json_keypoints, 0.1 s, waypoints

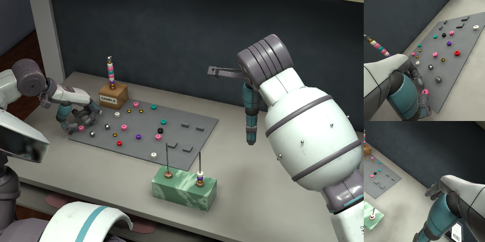R 590 -403 306, 0 0 -100, 100 0 0, 119, tips 21 -14 152, 30 130 154, 6 130 155. L 793 166 18, 1 -1 -100, -77 64 -1, 9, tips 24 -38 133, 26 -79 135, 9 -54 92. Base. Camera -407 -519 1071, 76 22 -61, 26 -96 -3
{"right": {"points": [589.7, -403.2, 425.7, 520.2, -403.3, 305.7, 659.2, -403.3, 305.7], "thumb": [21.3, -13.6, 151.9], "index": [29.9, 129.6, 153.6], "middle": [5.8, 130.3, 154.5]}, "left": {"points": [792.4, 166.9, 137.8, 782.3, 174.9, 17.7, 804.4, 156.5, 18.0], "thumb": [24.0, -37.6, 133.1], "index": [26.3, -79.2, 135.3], "middle": [8.9, -54.5, 92.3]}, "base": [0.0, 0.0, 0.000]}

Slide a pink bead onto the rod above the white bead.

{"right": {"points": [589.9, -402.9, 425.8, 520.5, -402.9, 305.8, 659.5, -402.9, 305.9], "thumb": [21.2, -13.5, 151.9], "index": [30.0, 129.5, 153.6]}, "left": {"points": [791.8, 166.4, 124.9, 781.9, 174.7, 4.8, 804.0, 156.1, 5.1], "thumb": [24.1, -36.8, 133.1], "index": [26.3, -78.9, 135.2], "middle": [8.9, -54.3, 91.8]}, "base": [0.1, 0.0, 0.000]}
